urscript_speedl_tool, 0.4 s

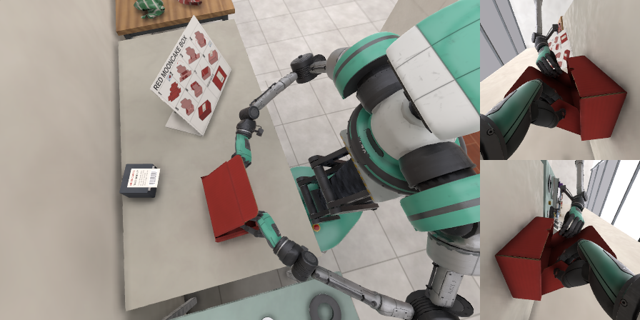R -64 745 288, -69 48 -54, 49 -23 -84, 0, tips 16 42 122, 21 56 125, 4 55 124, -12 54 121, -27 55 109. L -14 742 102, -89 45 9, 1 23 -97, 0, tips 14 -41 123, 20 -56 125, 4 -55 124, -12 -59 121, -27 -58 109. Base. Camera 1639, -3 91 41, 100 3 0

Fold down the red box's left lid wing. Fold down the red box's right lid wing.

speedl(in_tool([0.000, 0.000, 0.000, 0.00, 0.00, 0.00]), a=5) # right
rq_move(254) # right
set_thumb([0.000, 0.000, 0.000]) # right
set_index([-0.001, 0.000, -0.002]) # right
set_middle([0.000, -0.002, 0.000]) # right
set_ring([0.000, -0.002, 0.000]) # right
set_little([0.000, 0.000, 0.000]) # right
speedl(in_tool([0.000, 0.000, 0.000, 0.00, 0.00, 0.00]), a=5) # left
rq_move(243) # left
set_thumb([-0.009, 0.037, 0.011]) # left
set_index([-0.001, -0.028, 0.006]) # left
set_middle([0.000, -0.006, 0.001]) # left
set_ring([0.000, -0.008, 0.000]) # left
set_little([0.005, -0.008, -0.001]) # left
set_base([0.000, 0.000, 0.000])
